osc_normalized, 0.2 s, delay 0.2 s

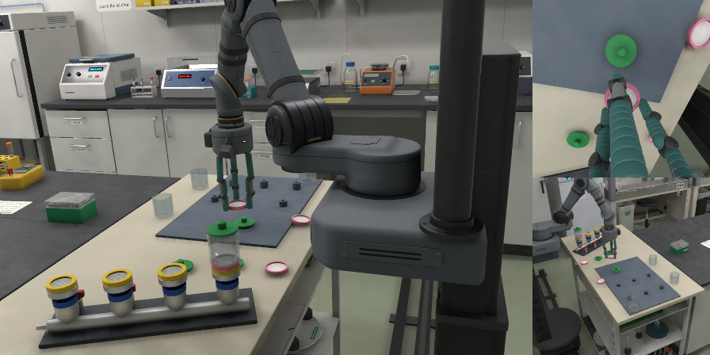R 450 -219 100, 1 -1 -100, -56 -83 0, 52. Base. Camera -51 910 564, 33 -89 -31, -94 -33 -6

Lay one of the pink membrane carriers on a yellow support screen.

[0.089, 0.273, 0.055, 0.000, 0.000, 0.000, 0.31, 0.000, 0.000, 0.000]
